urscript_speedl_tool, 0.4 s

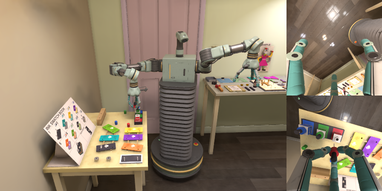R -86 632 1295, -1 100 0, -28 0 -96, 19, tips 0 -18 146, 15 8 146, -15 8 146. L 675 442 1216, 0 100 0, -97 0 25, 142, tips 0 82 147, 71 -41 147, -71 -41 147. Base. Camera 777, -1 39 92, 100 4 0

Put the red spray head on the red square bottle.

speedl(in_tool([0.019, 0.004, 0.001, 0.01, -0.01, -0.16]), a=5) # right
rq_move(248) # right
set_thumb([0.000, 0.000, 0.000]) # right
set_index([0.000, 0.000, 0.000]) # right
set_middle([0.000, 0.000, 0.000]) # right
speedl(in_tool([0.000, -0.001, 0.000, 0.00, 0.00, 0.00]), a=5) # left
rq_move(0) # left
set_thumb([0.000, 0.000, 0.000]) # left
set_index([0.000, 0.000, 0.000]) # left
set_middle([0.000, 0.000, 0.000]) # left
set_base([0.000, 0.000, 0.000])
